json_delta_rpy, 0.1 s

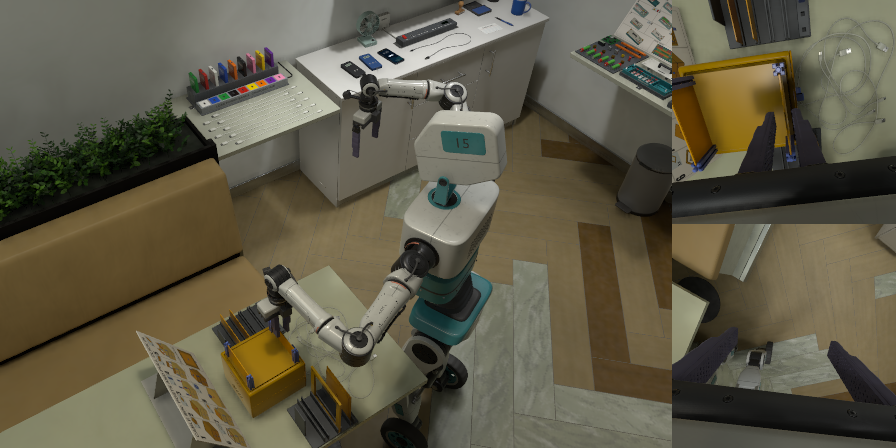R 501 -258 392, 0 0 -100, 0 -100 0, 128. L 337 504 238, 0 0 -100, -36 -93 0, 24. Base. Camera -399 1376 1906, 37 -59 -72, -84 -55 2

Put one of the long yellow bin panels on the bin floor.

{"left": {"position": {"x": 22.2, "y": 0.9, "z": 9.4}, "rotation": {"roll": 1.7, "pitch": -2.9, "yaw": 3.3}}}
